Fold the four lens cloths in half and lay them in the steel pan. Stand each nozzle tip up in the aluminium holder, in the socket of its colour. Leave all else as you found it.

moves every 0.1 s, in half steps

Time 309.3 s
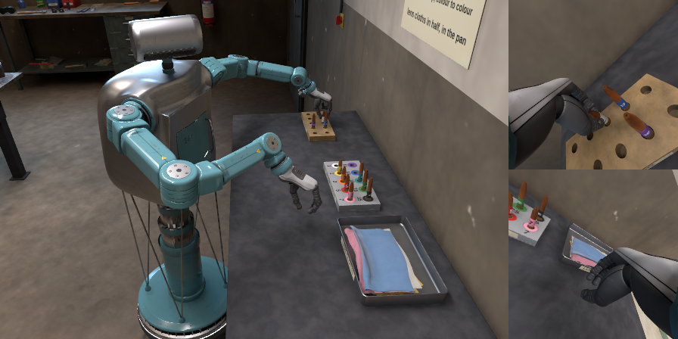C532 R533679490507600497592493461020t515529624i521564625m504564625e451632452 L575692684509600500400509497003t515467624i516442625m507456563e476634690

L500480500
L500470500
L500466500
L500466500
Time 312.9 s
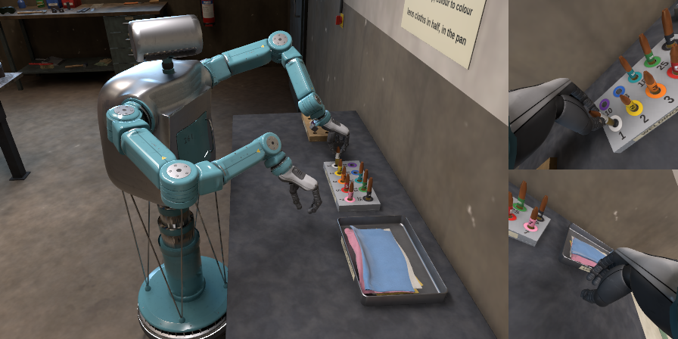C532 R533679490507600497592493461020t515529624i521564625m504564625e451632452 L575687586505600503400505497003t517467624i516441625m507456563e521601642

hold
hold
hold
hold
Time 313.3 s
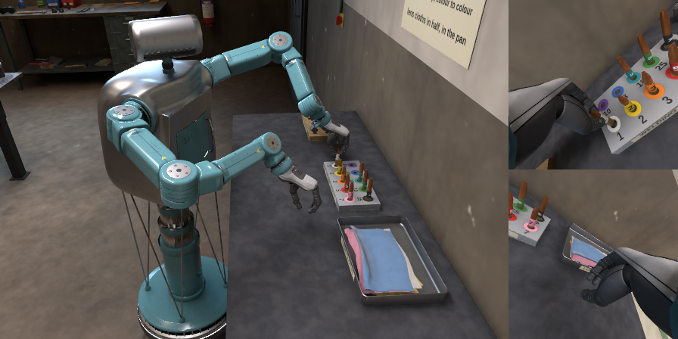C532 R533679490507600497592493461020t515529624i521564625m504564625e451632452 L575687586505600503400505497003t517467624i516441625m507456563e522602641

L498504499
L498508499
L498510499
L498512499
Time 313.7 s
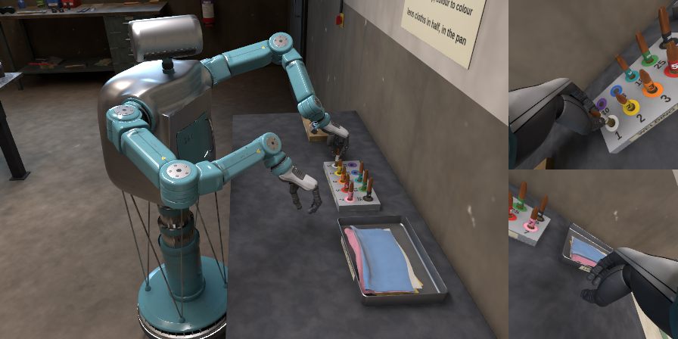C532 R533679490507600497592493461020t515529624i521564625m504564625e451632452 L574689586505600503400505497003t517467624i516441625m507456563e522602641

L500514500
L500514500
L500514500
L500512500
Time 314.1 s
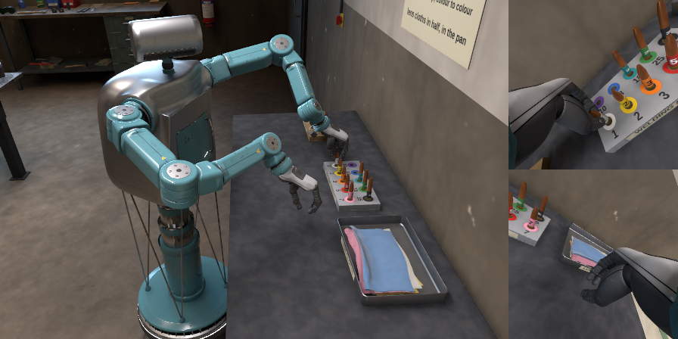C532 R533679490507600497592493461020t515529624i521564625m504564625e451632452 L574692586505600503400505497003t517467624i516441625m507456563e522604640

L500508500
L500502500
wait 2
Lt500492498i501507498
Lt500501500i500501500
Li500499500
Lt500502500i500499500
Lt500502500i500498500
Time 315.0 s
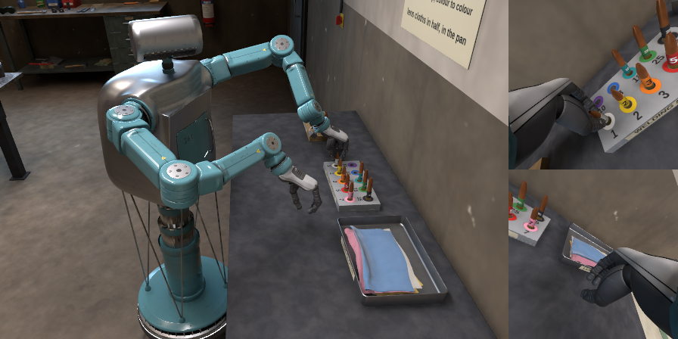C532 R533679490507600497592493461020t515529624i521564625m504564625e451632452 L574692586505600503400505497007t517469625i516439626m507456563e523604640

Lt500502500i500497500
Lt499506500i499493500m500500503
Lt499505500m500501504
Lm500501508
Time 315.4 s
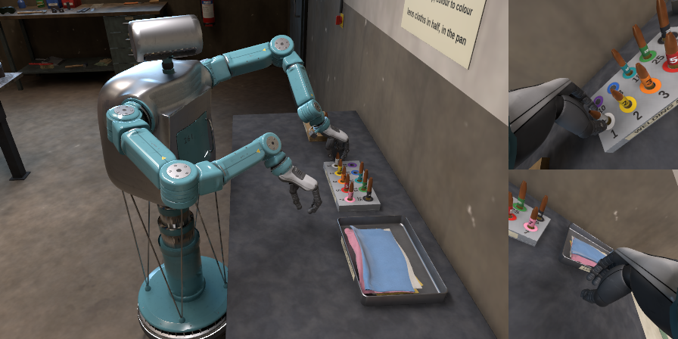C532 R533679490507600497592493461020t515529624i521564625m504564625e451632452 L574692586505600503400505497015t516474625i516433626m507456566e523604640

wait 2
Lm500500502
Lm500500502
Lm500500502
Lm500500502
hold
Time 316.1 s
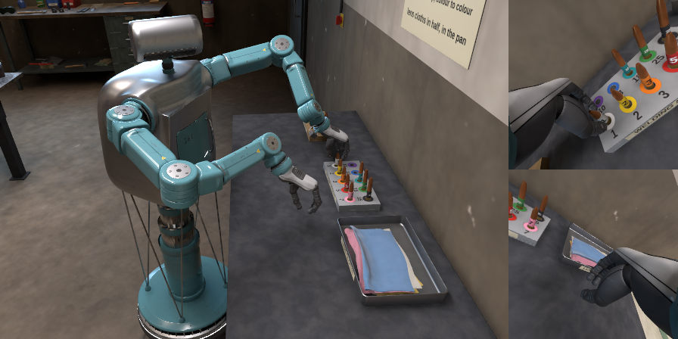C532 R533679490507600497592493461020t515529624i521564625m504564625e451632452 L574692586505600503400505497016t516475625i515432626m507457574e523604640

hold
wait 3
L500484500
L500466500
L500458500
